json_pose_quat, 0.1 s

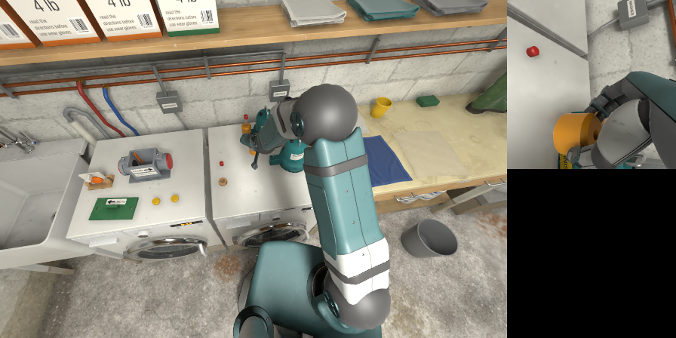R 549 336 170, 42 -18 -89, 40 91 1, 43, tips 15 17 124, 21 75 125, 4 74 125. Base. Head 15 58. Camera 7 191 879, 51 14 -85, 26 -97 0
{"arm": {"position": [0.549, 0.336, 0.170], "rotation": [0.228, 0.202, 0.952, -0.044], "gripper": 0.043, "thumb": [0.015, 0.017, 0.124], "index": [0.021, 0.075, 0.125], "middle": [0.004, 0.074, 0.125]}, "base": [0.000, 0.000, 0.000], "head": [0.262, 1.012]}

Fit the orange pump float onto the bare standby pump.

{"arm": {"position": [0.569, 0.299, 0.206], "rotation": [0.228, 0.234, 0.943, -0.056], "gripper": 0.028, "thumb": [0.016, 0.036, 0.120], "index": [0.020, 0.061, 0.122], "middle": [0.004, 0.067, 0.124]}, "head": [0.260, 1.010]}
